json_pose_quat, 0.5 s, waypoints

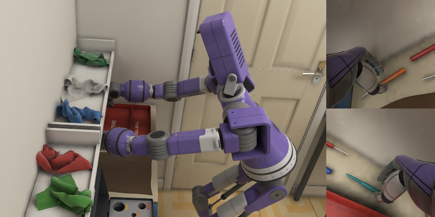R 697 -313 36, 1 0 -100, 100 -5 1, 29, tips 15 25 124, 21 69 125, 4 69 125, -12 70 122. L 717 43 34, 0 0 -100, -99 -14 0, 29, tips 15 -25 124, 21 -69 125, 4 -69 125, -12 -69 122. Base. Camera 472 1266 1305, -7 -80 -59, -100 1 9
{"right": {"position": [0.697, -0.313, 0.036], "rotation": [0.003, 0.726, 0.688, 0.003], "gripper": 0.029, "thumb": [0.015, 0.025, 0.124], "index": [0.021, 0.069, 0.125], "middle": [0.004, 0.069, 0.125], "ring": [-0.012, 0.070, 0.122]}, "left": {"position": [0.717, 0.043, 0.034], "rotation": [0.001, 0.754, -0.657, 0.002], "gripper": 0.029, "thumb": [0.015, -0.025, 0.124], "index": [0.021, -0.069, 0.125], "middle": [0.004, -0.069, 0.125], "ring": [-0.012, -0.069, 0.122]}, "base": [0.000, 0.000, 0.000]}

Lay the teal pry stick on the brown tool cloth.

{"right": {"position": [0.696, -0.314, 0.011], "rotation": [0.001, 0.726, 0.688, -0.001], "thumb": [0.015, 0.024, 0.124], "middle": [0.004, 0.068, 0.125]}, "left": {"position": [0.718, 0.042, 0.011], "rotation": [0.001, 0.758, -0.653, 0.001], "thumb": [0.015, -0.024, 0.124], "middle": [0.004, -0.068, 0.125]}}
